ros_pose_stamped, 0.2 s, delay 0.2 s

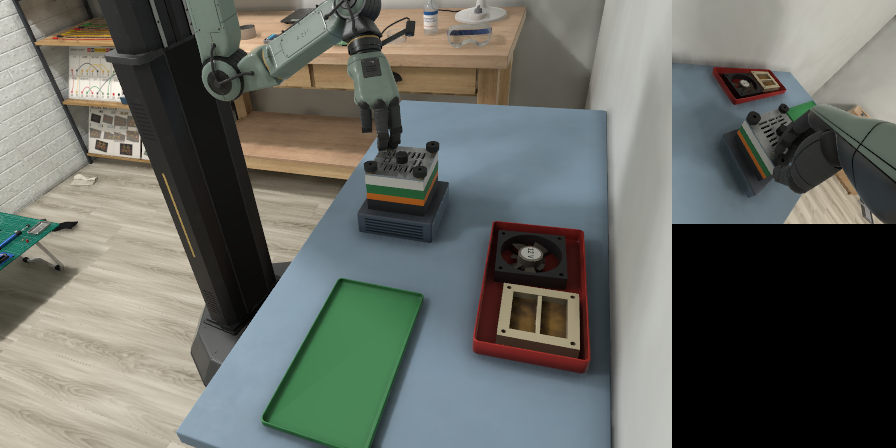R 459 -14 150, 0 0 -100, 57 -82 0, 15, tips 18 39 148, 31 73 149, 7 73 149, -13 52 68. Camera 876 -819 623, -46 66 -60, 86 50 -12
pose: {position: {x: 0.4589, y: -0.0143, z: 0.1498}, orientation: {x: -0.954, y: -0.299, z: -0.002, w: 0.000}}
gripper: {position: 0.0146}
thumb: {thumb_x: 0.0178, thumb_y: 0.0392, thumb_z: 0.1480}
index: {index_x: 0.0309, index_y: 0.0730, index_z: 0.1491}
middle: {middle_x: 0.0071, middle_y: 0.0727, middle_z: 0.1486}
ring: {ring_x: -0.0135, ring_y: 0.0515, ring_z: 0.0675}

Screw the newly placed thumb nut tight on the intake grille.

pose: {position: {x: 0.4589, y: -0.0155, z: 0.1507}, orientation: {x: -0.955, y: -0.296, z: 0.001, w: 0.001}}
gripper: {position: 0.0166}
thumb: {thumb_x: 0.0176, thumb_y: 0.0376, thumb_z: 0.1480}
index: {index_x: 0.0309, index_y: 0.0741, index_z: 0.1490}
middle: {middle_x: 0.0072, middle_y: 0.0740, middle_z: 0.1488}
ring: {ring_x: -0.0135, ring_y: 0.0510, ring_z: 0.0677}
